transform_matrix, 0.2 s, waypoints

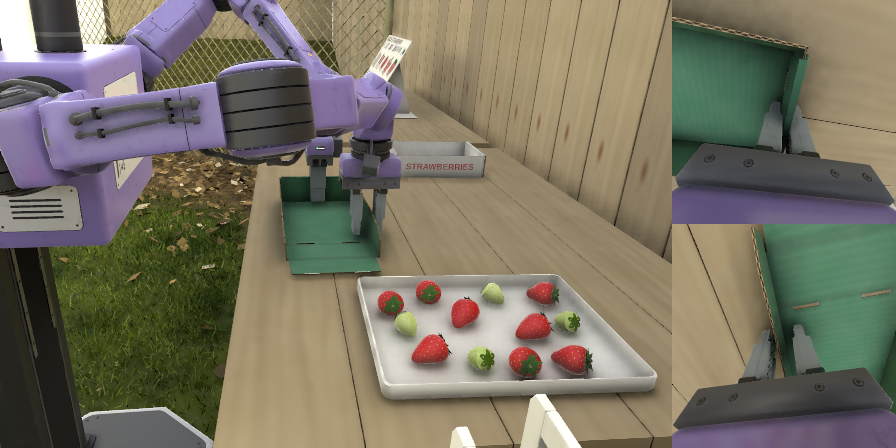R 513 -37 18, 0 -1 -100, -100 0 0, 26. L 445 136 19, 0 5 -100, 1 100 5, 12. Camera 340 -865 364, 13 92 -38, 99 -13 3
right matrix: -0.004 -1.000 0.001 0.513 -1.000 0.004 -0.005 -0.037 0.005 -0.001 -1.000 0.018; gripper: 0.026
left matrix: -1.000 0.007 0.000 0.445 0.007 0.999 0.047 0.136 0.000 0.047 -0.999 0.019; gripper: 0.012

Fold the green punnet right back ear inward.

right matrix: 0.000 -1.000 0.004 0.517 -1.000 0.000 -0.011 -0.040 0.011 -0.004 -1.000 0.063
left matrix: -1.000 0.005 -0.003 0.445 0.005 0.998 0.057 0.135 0.003 0.057 -0.998 0.009; gripper: 0.009
